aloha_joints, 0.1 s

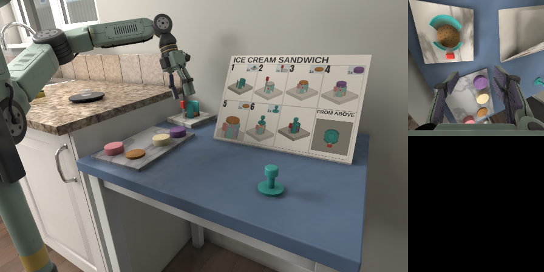R joints -14 113 89 79 52 86 -31, 688 -329 141, -17 -26 -95, -54 -78 31, 71. Torso joints 566. Base. Camera -221 -557 338, 92 16 -37, 15 -99 -5
[-0.247, 1.978, 1.552, 1.375, 0.909, 1.498, -0.547, 0.59, 0.566, 0.000, 0.000, 0.000]

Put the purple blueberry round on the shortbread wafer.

[-0.267, 2.054, 1.562, 1.573, 0.938, 1.459, -0.686, 0.59, 0.566, 0.000, 0.000, 0.000]
